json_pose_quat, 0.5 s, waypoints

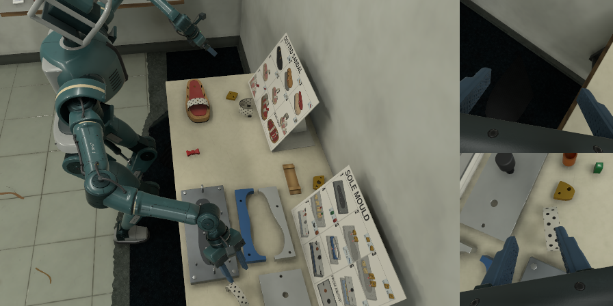R 456 -740 137, 32 -50 -80, -83 -55 1, 48. L 507 354 109, 53 24 -81, 40 -92 -1, 110. Base. Camera 346 -1122 1251, 11 59 -80, 99 -16 2
{"right": {"position": [0.456, -0.740, 0.137], "rotation": [0.154, 0.838, -0.446, 0.274], "gripper": 0.048}, "left": {"position": [0.507, 0.354, 0.109], "rotation": [0.067, -0.932, -0.194, -0.298], "gripper": 0.110}, "base": [0.000, 0.000, 0.000]}

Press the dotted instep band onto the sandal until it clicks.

{"right": {"position": [0.458, -0.780, 0.122], "rotation": [0.165, 0.827, -0.462, 0.275]}}
